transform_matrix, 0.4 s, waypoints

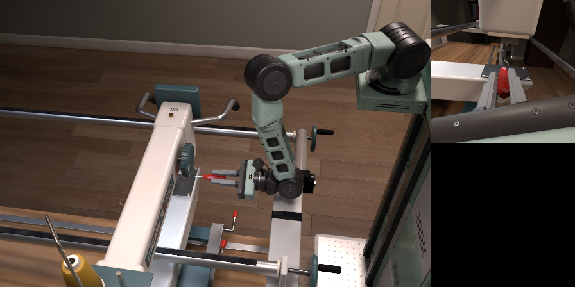R 702 122 242, 100 0 -5, 2 -95 31, 17. Camera 512 971 1275, 15 -68 -71, -98 -17 -4
matrix: 0.052 0.015 0.999 0.702 0.314 -0.949 -0.002 0.122 0.948 0.313 -0.054 0.242; gripper: 0.017

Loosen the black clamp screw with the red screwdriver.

matrix: 0.043 0.032 0.999 0.704 0.603 -0.798 0.000 0.121 0.797 0.602 -0.054 0.243; gripper: 0.000
